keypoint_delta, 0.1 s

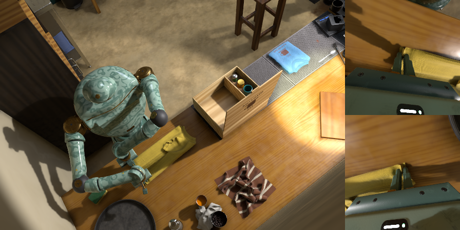R -408 1633 385, -3 100 6, -81 1 -59, 7. L -488 1633 491, 6 99 -9, 81 1 59, 7. Base. Camera 1650, -13 89 44, 99 15 0

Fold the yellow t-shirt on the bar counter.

R503493502497499498504499503 L504493501497501500504501505 B500500500
